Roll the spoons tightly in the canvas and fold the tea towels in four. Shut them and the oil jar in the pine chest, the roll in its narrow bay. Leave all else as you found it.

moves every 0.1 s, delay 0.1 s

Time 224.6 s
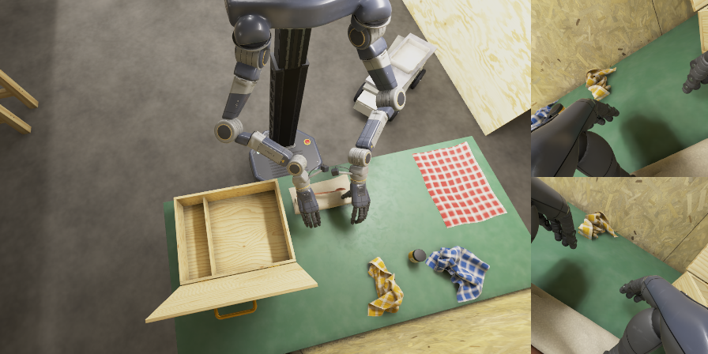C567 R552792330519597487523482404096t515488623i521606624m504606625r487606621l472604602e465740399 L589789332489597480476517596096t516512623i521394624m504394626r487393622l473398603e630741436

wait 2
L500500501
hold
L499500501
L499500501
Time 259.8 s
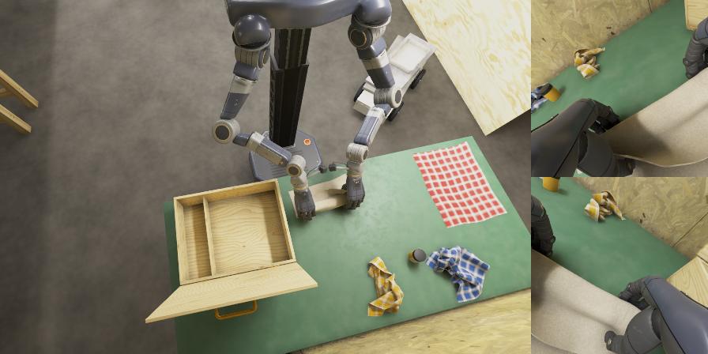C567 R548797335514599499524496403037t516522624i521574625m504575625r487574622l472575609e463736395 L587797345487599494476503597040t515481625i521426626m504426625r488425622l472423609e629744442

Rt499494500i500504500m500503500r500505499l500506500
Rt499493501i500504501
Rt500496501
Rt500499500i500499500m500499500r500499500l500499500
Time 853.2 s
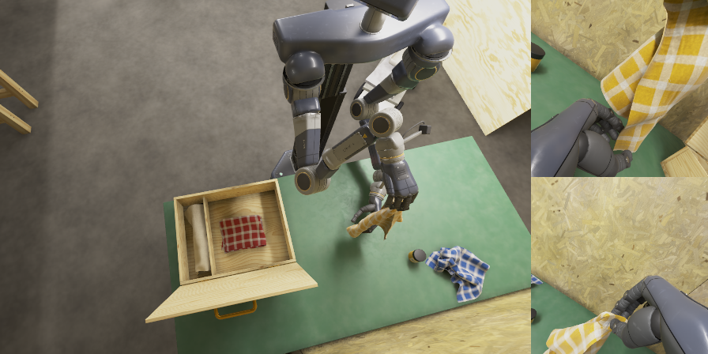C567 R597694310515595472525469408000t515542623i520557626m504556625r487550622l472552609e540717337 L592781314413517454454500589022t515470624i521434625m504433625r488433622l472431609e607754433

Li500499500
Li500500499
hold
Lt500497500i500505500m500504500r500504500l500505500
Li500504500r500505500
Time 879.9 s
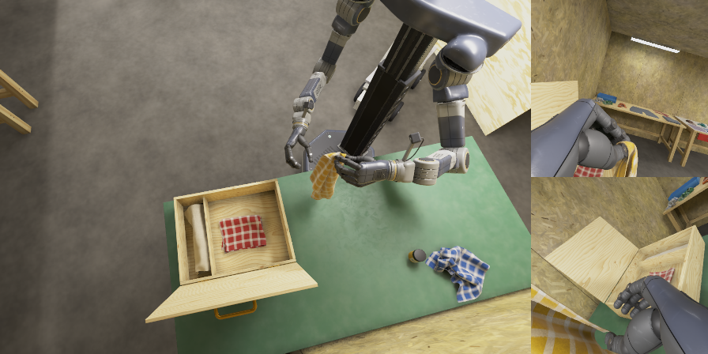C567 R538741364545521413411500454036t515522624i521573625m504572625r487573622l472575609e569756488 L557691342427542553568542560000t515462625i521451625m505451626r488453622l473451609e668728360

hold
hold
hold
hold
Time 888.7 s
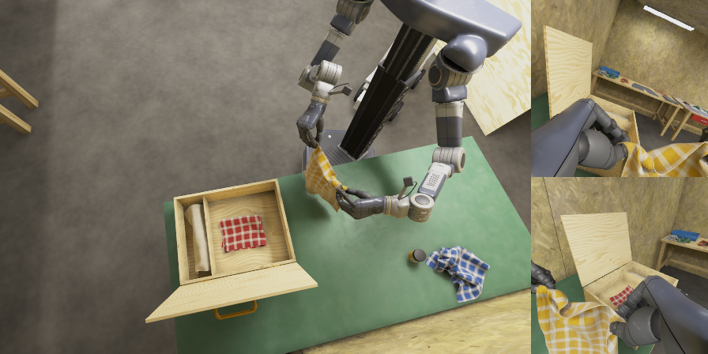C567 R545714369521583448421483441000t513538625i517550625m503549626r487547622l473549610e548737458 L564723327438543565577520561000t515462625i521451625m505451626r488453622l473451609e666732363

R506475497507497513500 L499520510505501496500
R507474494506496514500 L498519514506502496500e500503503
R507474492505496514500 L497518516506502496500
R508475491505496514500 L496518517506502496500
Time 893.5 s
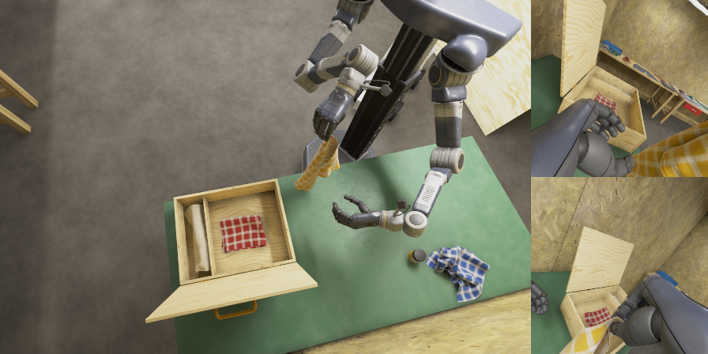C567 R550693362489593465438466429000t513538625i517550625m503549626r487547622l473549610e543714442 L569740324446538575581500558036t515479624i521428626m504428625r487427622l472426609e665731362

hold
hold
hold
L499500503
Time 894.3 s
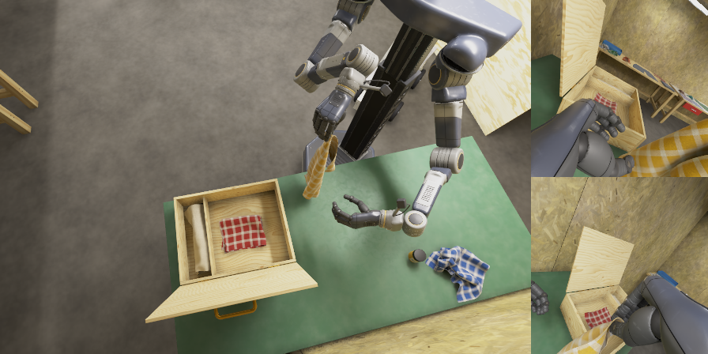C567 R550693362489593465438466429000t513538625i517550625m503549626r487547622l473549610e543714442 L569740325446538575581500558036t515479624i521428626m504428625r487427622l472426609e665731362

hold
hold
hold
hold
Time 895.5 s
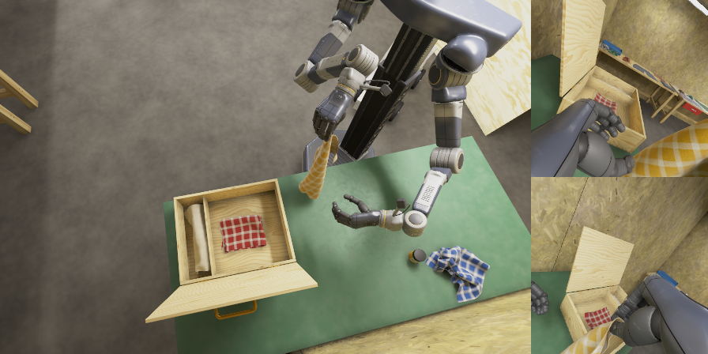C567 R550693362489593465438466429000t513538625i517550625m503549626r487547622l473549610e543714442 L569740325446538575581500558036t515479624i521428626m504428625r487427622l472426609e665731362

hold
hold
hold
hold
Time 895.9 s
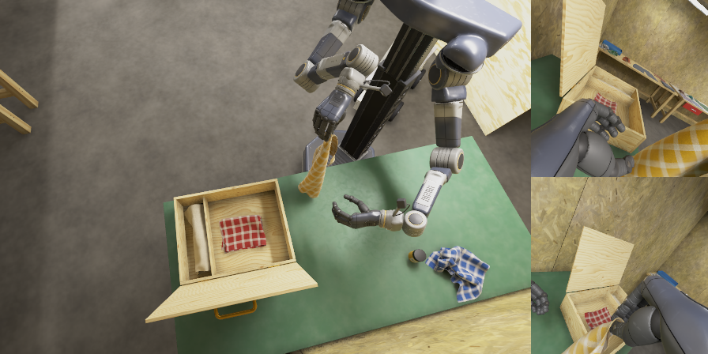C567 R550693362489593465438466429000t513538625i517550625m503549626r487547622l473549610e543714442 L569740325446538575581500558036t515479624i521428626m504428625r487427622l472426609e665731362

hold
hold
hold
hold
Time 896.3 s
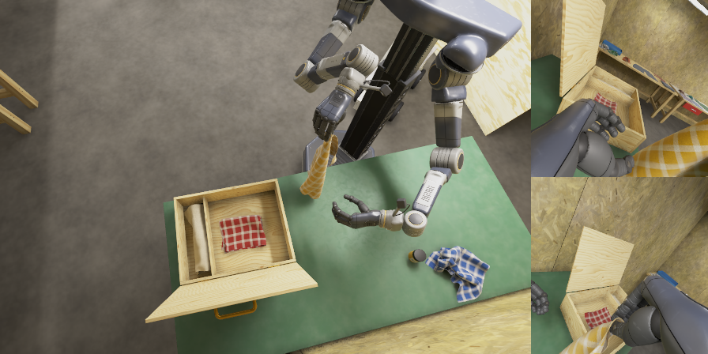C567 R550693362489593465438466429000t513538625i517550625m503549626r487547622l473549610e543714442 L569740325446538575581500558036t515479624i521428626m504428625r487427622l472426609e665731362

hold
hold
hold
hold
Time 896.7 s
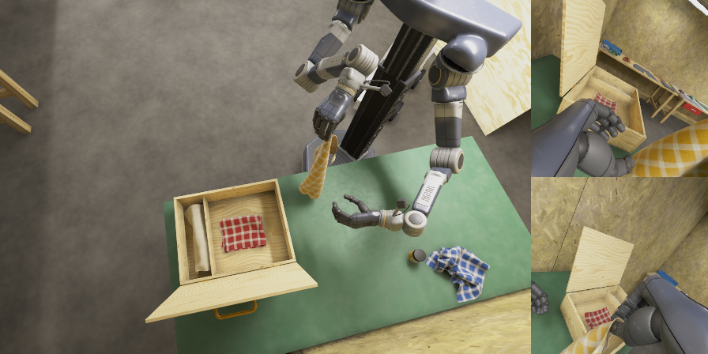C567 R550693362489593465438466429000t513538625i517550625m503549626r487547622l473549610e543714442 L569740325446538575581500558036t515479624i521428626m504428625r487427622l472426609e665731362

hold
hold
hold
hold
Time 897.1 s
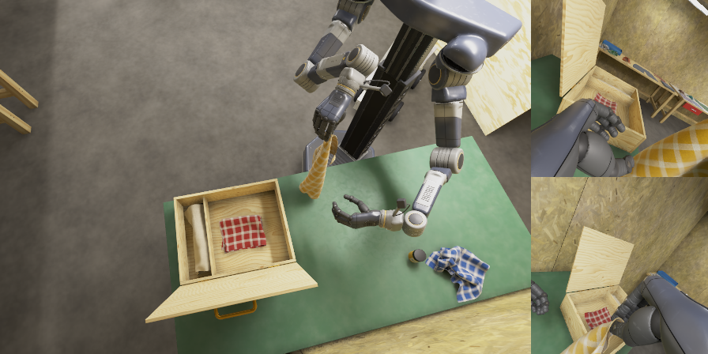C567 R550693362489593465438466429000t513538625i517550625m503549626r487547622l473549610e543714442 L569740325446538575581500558036t515479624i521428626m504428625r487427622l472426609e665731362

hold
hold
hold
hold
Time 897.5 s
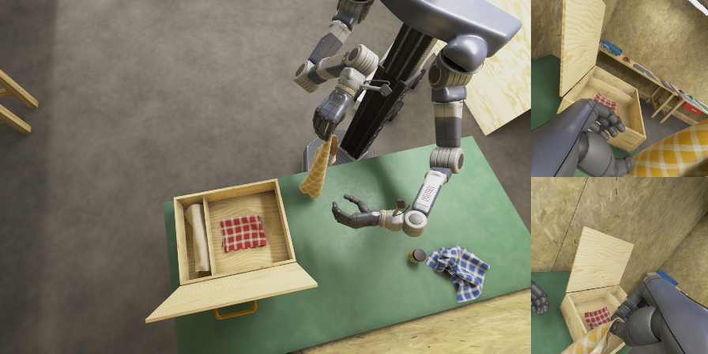C567 R550693362489593465438466429000t513538625i517550625m503549626r487547622l473549610e543714442 L569740325446538575581500558036t515479624i521428626m504428625r487427622l472426609e665731362

hold
hold
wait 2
R501500502501500502500 L500499502501500501500
R501499501503499504500 L500500503
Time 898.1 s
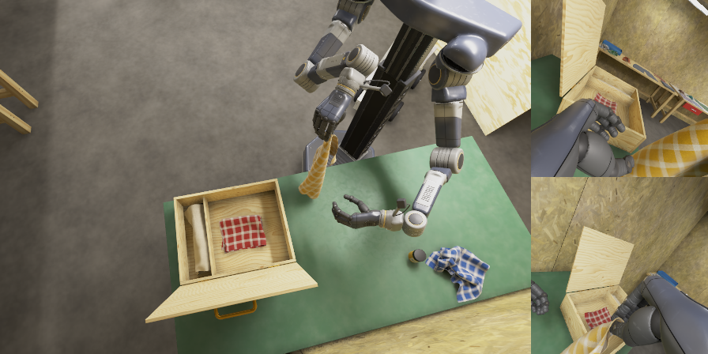C567 R550694362488593465438466429000t513538625i517550625m503549626r487547622l473549610e543714442 L569740325446538575581500558036t515479624i521428626m504428625r487427622l472426609e665731362

R501499501504498507500 L500501504
R501499501505498509500 L500502504500501500500
R502499501505498509500 L500502505501502501500
R502499501505497509500 L500501505
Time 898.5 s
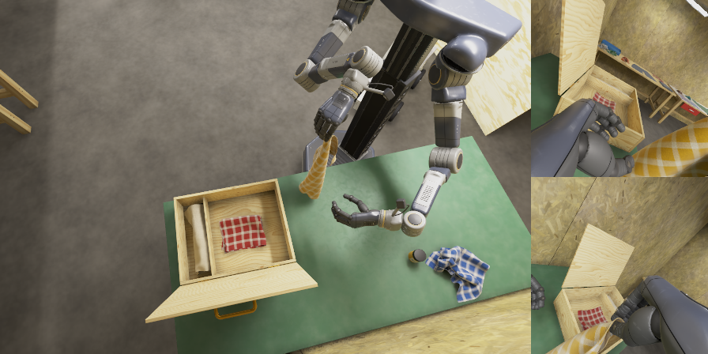C567 R550694362479593471444464425000t513538625i517550625m503549626r487547622l473549610e543712441 L569741326447536576582500557036t515479624i521428626m504428625r487427622l472426609e665732363

R501500501506497509500 L500502504501501501500
R501499502506497509500 L500502504
R502499502505497509500 L500502505501501500500
R502500501505498509500 L500501505501502500500
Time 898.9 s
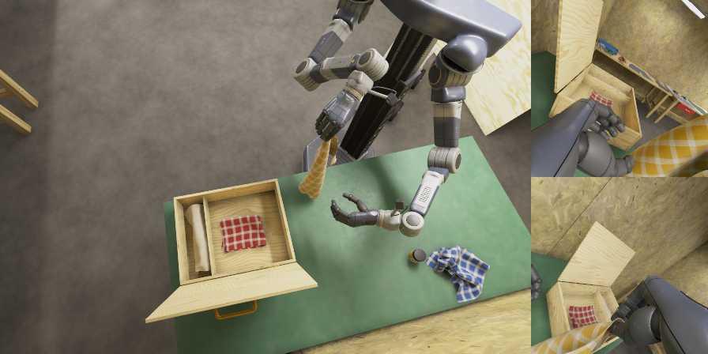C567 R550694362467592478453464420000t513538625i517550625m503549626r487547622l473549610e542709439 L568742327447534578583500556036t515479624i521428626m504428625r487427622l472426609e664733363

R502500501505498509500 L500502505501502501500
R501500501505498509500 L500501505501501501500
R502500501506497509500 L499502505501501501500
R502499501506497509500 L499502505501501501500
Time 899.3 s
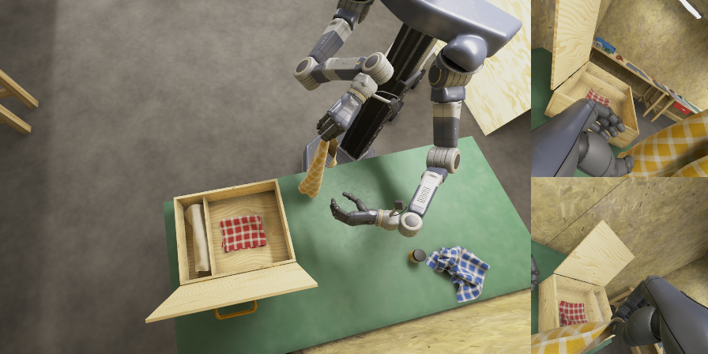C567 R550694362455588484460464416000t513538625i517550625m503549626r487547622l473549610e542706438 L568743328449532579584500554036t515479624i521428626m504428625r487427622l472426609e663733364

R501499501505497509500 L500502505501501501500
R501500501505498509500 L500501505501501500500
R501500502505498509500 L500501504501502500500
R502500502506497509500 L500502505501502501500
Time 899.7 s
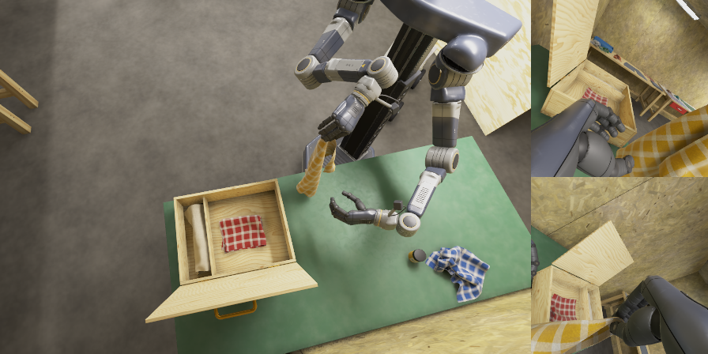C567 R551694362443581490469467411000t513538625i517550625m503549626r487547622l473549610e542703437 L568745330450530581585500552036t515479624i521428626m504428625r487427622l472426609e663734364

R501500501506497509500 L500502505501501501500
R501500501505498509500e498492499 L500502504501501501500
R501500502505498509500 L500501504
R501500502505498508500 L500501505501501501500
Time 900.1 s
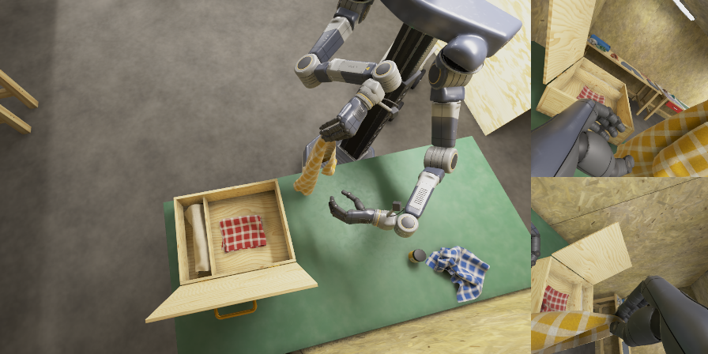C567 R551694362433574493476470408000t513538625i517550625m503549626r487547622l473549610e542701437 L568746331451528582586500551036t515479624i521428626m504428625r487427622l472426609e662734364

R501500501504498506500 L500501505
R501500501503498505500 L500501504
R501500502502499503500
hold
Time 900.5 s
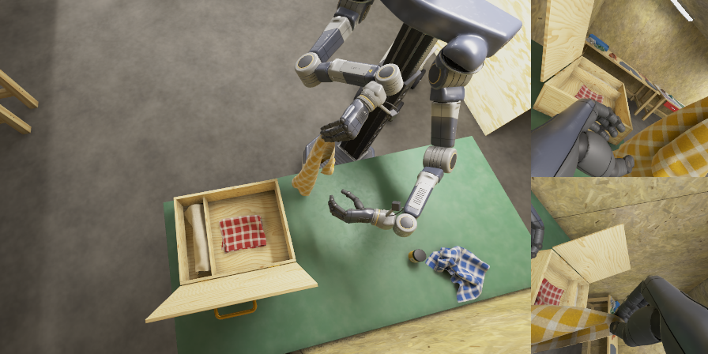C567 R551694362427568496481474405000t513538625i517550625m503549626r487547622l473549610e542699436 L568746332451527583586500550036t515479624i521428626m504428625r487427622l472426609e662735365

L500499501500501500500
hold
L500499502500500500500
L500499502
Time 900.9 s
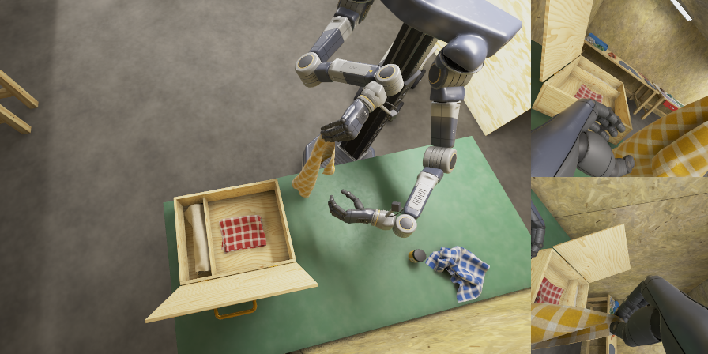C567 R551694362427568496481474405000t513538625i517550625m503549626r487547622l473549610e542699436 L568746332452527584587500550036t515479624i521428626m504428625r487427622l472426609e661734364

hold
hold
R500499502
hold
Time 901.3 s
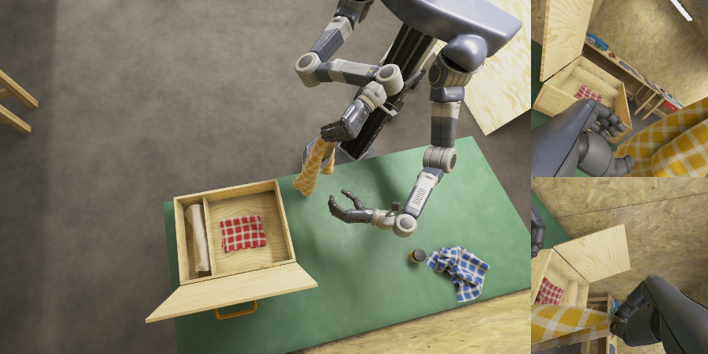C567 R551694362427568496481474405000t513538625i517550625m503549626r487547622l473549610e542699436 L568746332452527583587500550036t515479624i521428626m504428625r487427622l472426609e661735365

hold
hold
hold
hold
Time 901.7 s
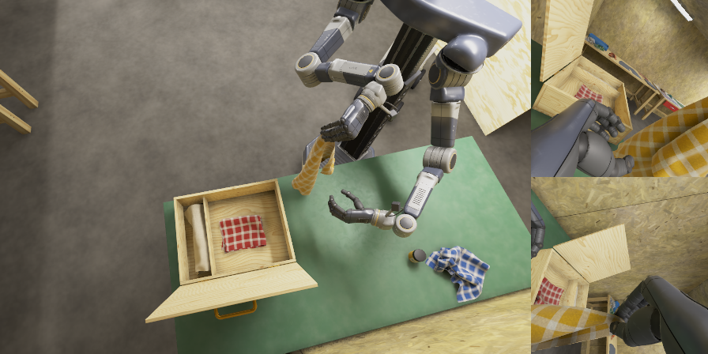C567 R551694362427568496481474405000t513538625i517550625m503549626r487547622l473549610e542699436 L568746332452527583587500550036t515479624i521428626m504428625r487427622l472426609e661735365

hold
hold
hold
hold
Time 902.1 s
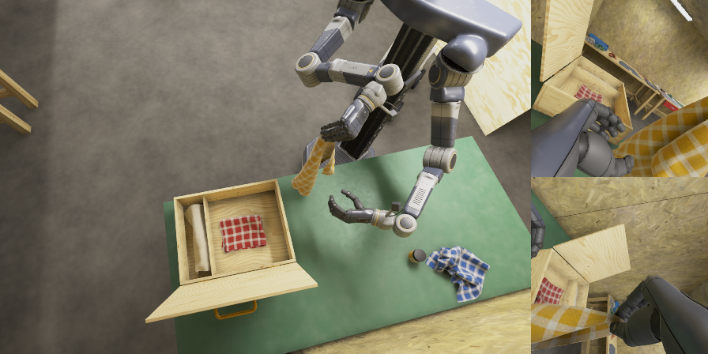C567 R551694362427568496481474405000t513538625i517550625m503549626r487547622l473549610e542699436 L568746332452527583587500550036t515479624i521428626m504428625r487427622l472426609e661735365

hold
hold
hold
hold
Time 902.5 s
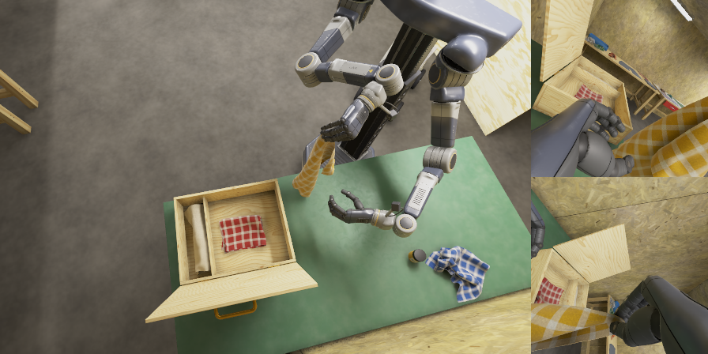C567 R551694362427568496481474405000t513538625i517550625m503549626r487547622l473549610e542699436 L568746332452527583587500550036t515479624i521428626m504428625r487427622l472426609e661735365

hold
hold
hold
hold
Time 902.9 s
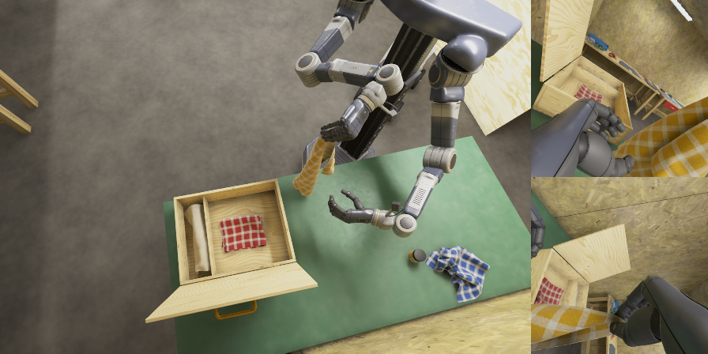C567 R551694362427568496481474405000t513538625i517550625m503549626r487547622l473549610e542699436 L568746332452527583587500550036t515479624i521428626m504428625r487427622l472426609e661735365

hold
hold
hold
hold
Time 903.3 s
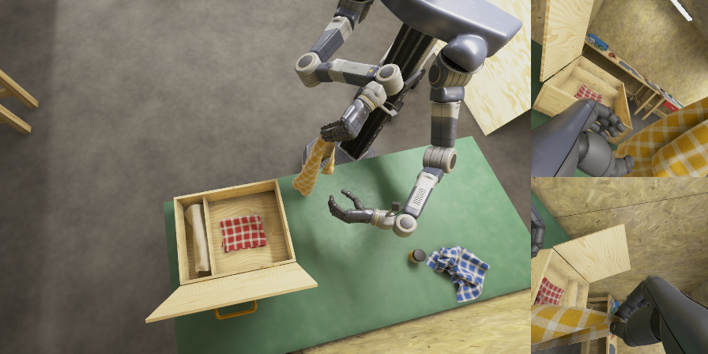C567 R551694362427568496481474405000t513538625i517550625m503549626r487547622l473549610e542699436 L568746332452527583587500550036t515479624i521428626m504428625r487427622l472426609e661735365

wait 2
R500502502500498500500 L502500502
R500505503500495500500 L503502501
R500508503500492500500 L505504501500501500500
R500510503499490500500 L506505500
R500512503499489500500 L506505500499501500500
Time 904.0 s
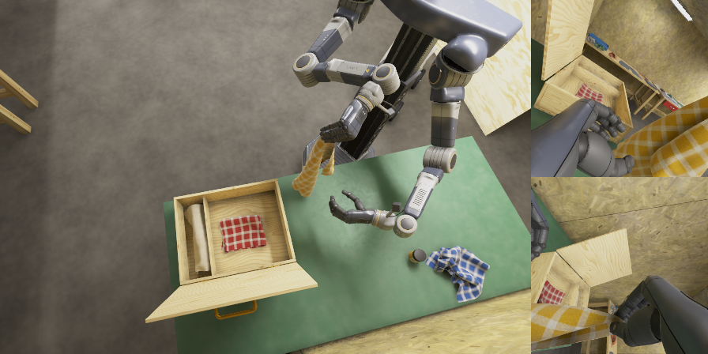C567 R551697362428568490490474404000t513538625i517550625m503549626r487547622l473549610e539704440 L570748332453527584587500549036t515479624i521428626m504428625r487427622l472426609e661735365

R500512503500489500500 L507505500499502499500
R501512503500490500500 L508506500
R502513503500490500500 L507508501500501500500
R504514503500490500500 L508511501500501500500
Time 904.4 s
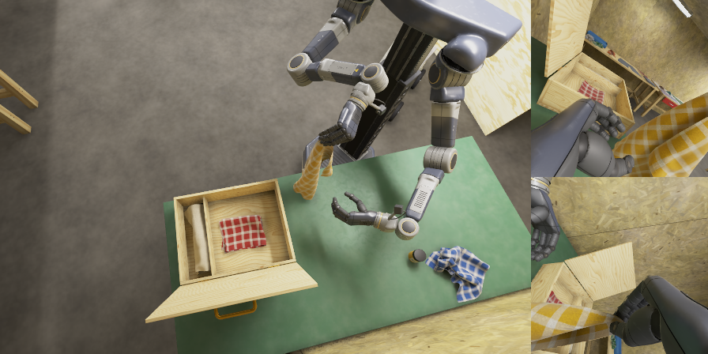C567 R551702362430568479503474404000t513538625i517550625m503549626r487547622l473549610e535708445 L572750331454528584588500548036t515479624i521428626m504428625r487427622l472426609e662734364

R507514503500490500500 L508512501500501500500
R509515503500491499500 L509514501500501500500
R510516503500491499500 L509515502500501500500
R512515503500491500500e496510511 L509515502
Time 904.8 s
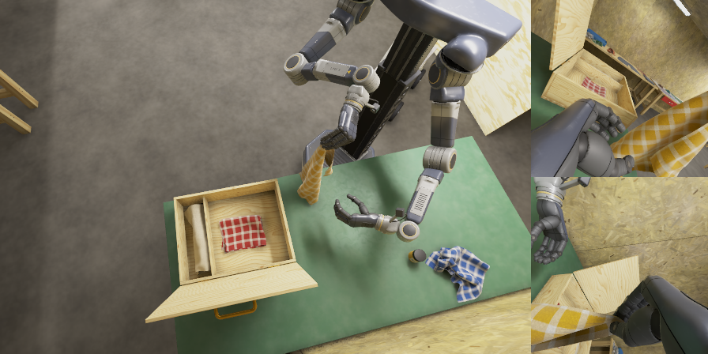C567 R554708362434568469517474405000t513538625i517549625m503549626r487547622l473549610e533714451 L576756331455528585589500547036t515479624i521428626m504428625r487427622l472426609e661735365

R513514504500493500500e498508509 L508514503500501500500e499498497
R515513504500495500500e501508505 L508513503
R517512504500497500500 L509512502499501500500
R518511504500497500500 L509513503
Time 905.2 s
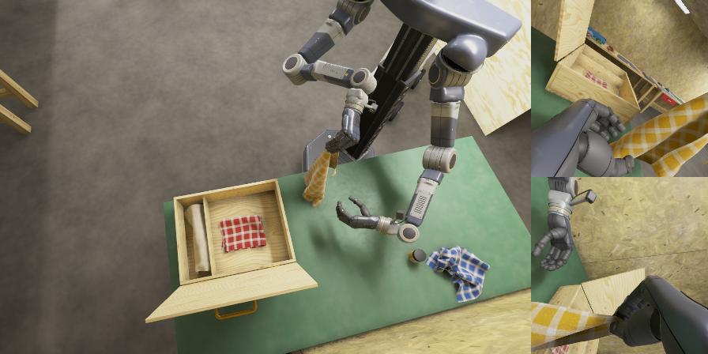C567 R561715363438568462528474407000t513538625i517549625m503549626r487547622l473549610e533719454 L580764331456527586589500545036t515479624i521428626m504428625r487427622l472426609e661735365

R518509504500497500500 L508511503500501500500
R514507504 L506509504500501500500
R510505503500499500500 L504505503
R505503502 L502502502
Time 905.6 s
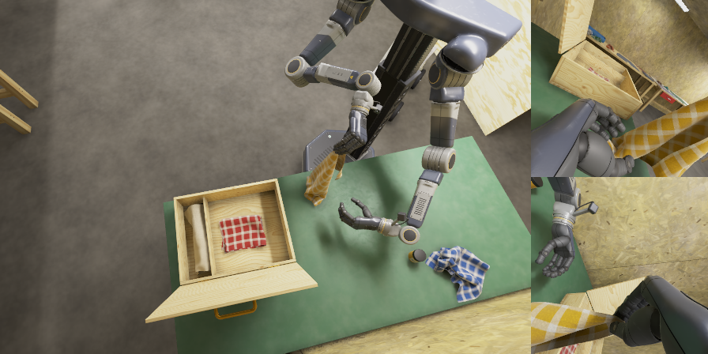C567 R567719364439568460531474408000t513538625i517549625m503549626r487547622l473549610e535721454 L583768332457527586590500544036t515479624i521428626m504428625r487427622l472426609e661735365

R502500502 L501500502
hold
hold
hold
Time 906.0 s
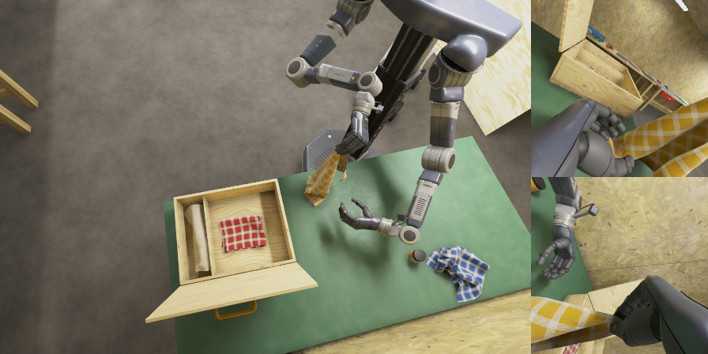C567 R568720364439568460531474408000t513538625i517549625m503549626r487547622l473549610e536722453 L584769332458528586590500544036t515479624i521428626m504428625r487427622l472426609e661735365

hold
hold
hold
hold
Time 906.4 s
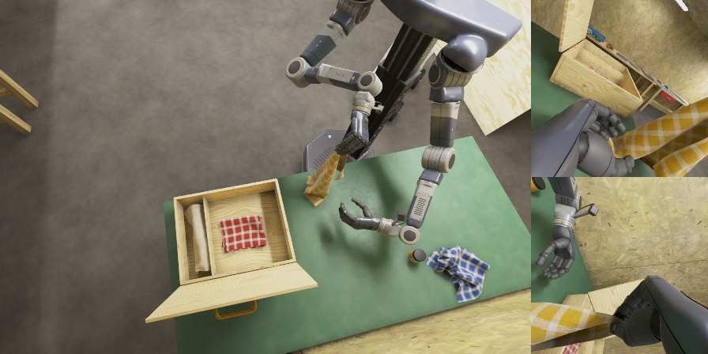C567 R568720364439568460531474408000t513538625i517549625m503549626r487547622l473549610e536722453 L584769332458528586590500544036t515479624i521428626m504428625r487427622l472426609e661735365

hold
hold
hold
hold
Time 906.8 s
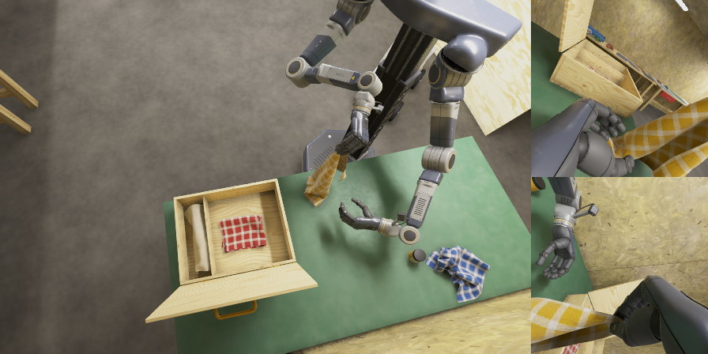C567 R568720364439568460531474408000t513538625i517549625m503549626r487547622l473549610e536722453 L584769332458528586590500544036t515479624i521428626m504428625r487427622l472426609e661735365

hold
hold
hold
hold
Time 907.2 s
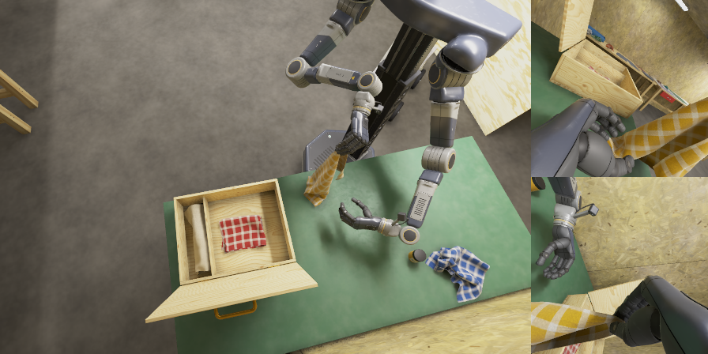C567 R568720364439568460531474408000t513538625i517549625m503549626r487547622l473549610e536722453 L584769332458528586590500544036t515479624i521428626m504428625r487427622l472426609e661735365

hold
hold
hold
hold
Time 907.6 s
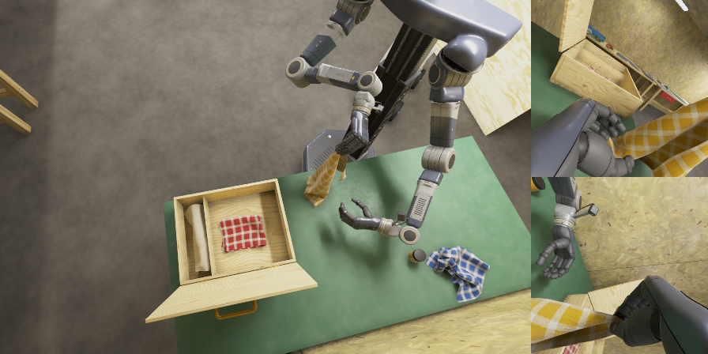C567 R568720364439568460531474408000t513538625i517549625m503549626r487547622l473549610e536722453 L584769332458528586590500544036t515479624i521428626m504428625r487427622l472426609e661735365

hold
hold
hold
hold
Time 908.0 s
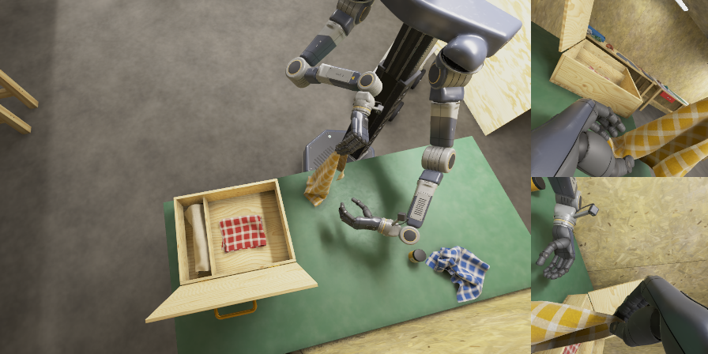C567 R568720364439568460531474408000t513538625i517549625m503549626r487547622l473549610e536722453 L584769332458528586590500544036t515479624i521428626m504428625r487427622l472426609e661735365

hold
Re498500499 L500498502e500501498
Re498502497 Le502506499
R500498502e499505495 L500498501e504511499
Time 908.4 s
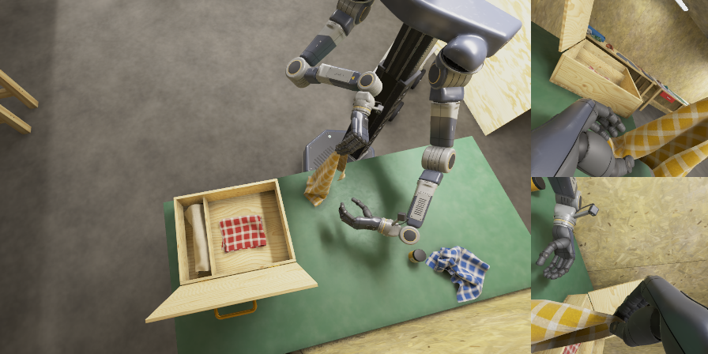C567 R568720364439568460531474409000t513538625i517549625m503549626r487547622l473549610e535721453 L584769332458528586590500544036t515479624i521428626m504428625r487427622l472426609e661736365

Re499507494 Le505514500
Re499507493 Le505516500
Re499507493 Le505517500
Re499508493 Le505517499
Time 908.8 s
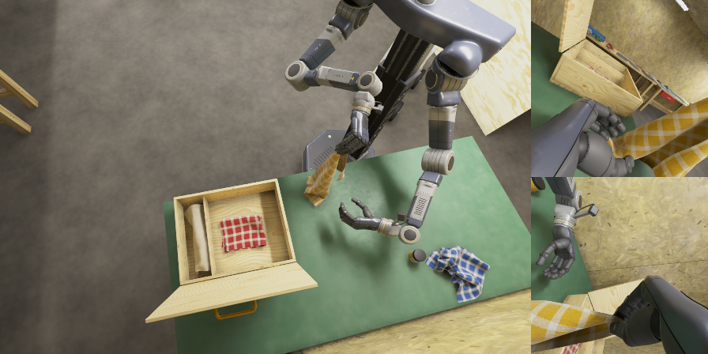C567 R568720364439568460531474409000t513538625i517549625m503549626r487547622l473549610e535725450 L583769332458528586590500544036t515479624i521428626m504428625r487427622l472426609e664744366

Re499508493 Le505517498
Re499507493 L500499502e504516498
R500500501e499506494 Le502514498
Re500505496 Le501511498
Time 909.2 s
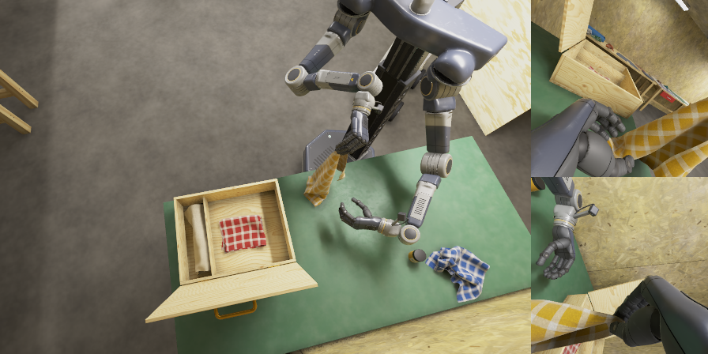C567 R568720364439568460531474409000t513538625i517549625m503549626r487547622l473549610e535728447 L583769332458528586590500544036t515479624i521428626m504428625r487427622l472426609e667751366

hold
Re500503499 Le499503498
hold
hold
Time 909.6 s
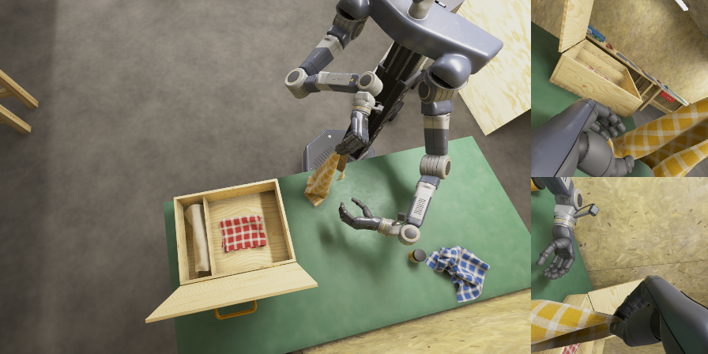C567 R568720364439568460531474409000t513538625i517549625m503549626r487547622l473549610e535729446 L583769332458528586590500544036t515479624i521428626m504428625r487427622l472426609e667753366

hold
hold
L500500502
hold
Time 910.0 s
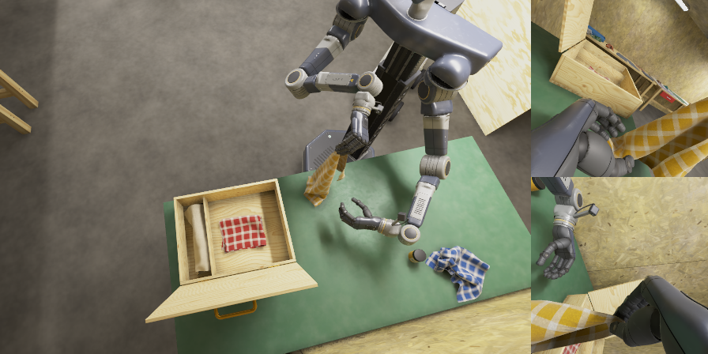C567 R568720364439568460531474409000t513538625i517549625m503549626r487547622l473549610e535729446 L583769332458528586590500544036t515479624i521428626m504428625r487427622l472426609e667753366

L500501505499503499500t500501500i500499500m500499500r500499500l500498500
L499503513499509499500
L498506520498513499500t500504500i500497500m500496500r500496500l500496500
L498507522498514500500m500497500r500497500
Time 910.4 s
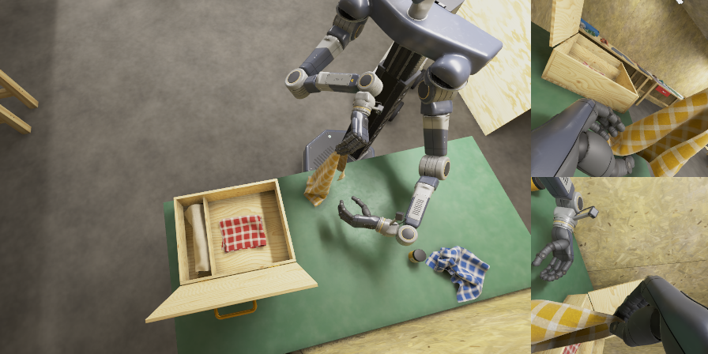C567 R568720364439568460531474408000t513538625i517549625m503549626r487547622l473549610e535729446 L583771337468529590594500534039t514480624i521426626m504426625r487426622l472423609e665752364

L498506522498514500500t501505500i500495500m500495500r500495500l500496500
L498506522497514499500m500497500r500497500
L498506521497513499500t500503500i500497500m500497500r500497500l501497500
L498505518499511500500t500502500
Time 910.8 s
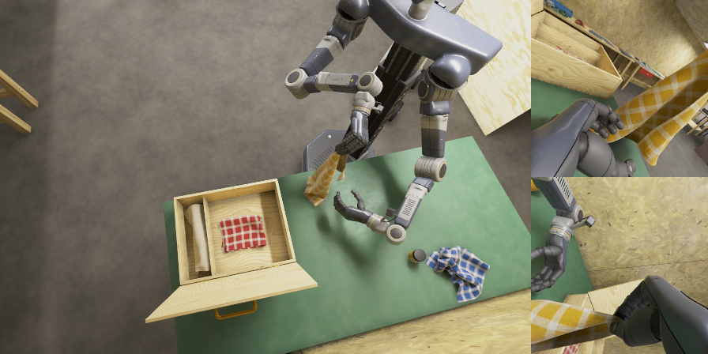C567 R568720364439568460531474408000t513538625i517549625m503549626r487547622l473549610e535729446 L583774346487533594599500514048t515484624i521422626m504422625r487421622l472419610e660751362

L498504515499510500500t500502500i500498500m500498500r500498500l500498500
L497503514499509500500
L497503514499509500500t500502500i500498500m500498500r500498500l500498500
L498503514499509500500
